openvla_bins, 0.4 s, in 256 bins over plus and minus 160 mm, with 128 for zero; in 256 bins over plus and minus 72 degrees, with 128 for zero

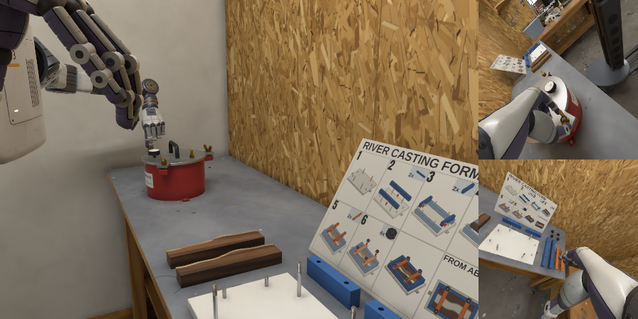R -153 -38 327, 2 97 24, 99 -5 11, 96, tips 15 -12 123, 21 106 124, 4 106 125, -13 107 122, -28 104 102. L -331 -55 1457, 2 97 23, -32 -21 92, 13, tips 24 -28 124, 14 -68 126, 7 -43 74, -10 -40 66, -21 -39 60. Camera 450, -2 -97 -24

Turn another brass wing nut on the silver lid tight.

128 128 128 128 128 128 255 128 128 128 128 128 128 128 128 128 128 128 128 128 128 128 127 128 128 128 120 126 37 123 131 126 128 125 127 128 128 128 128 128 128 128 128 128
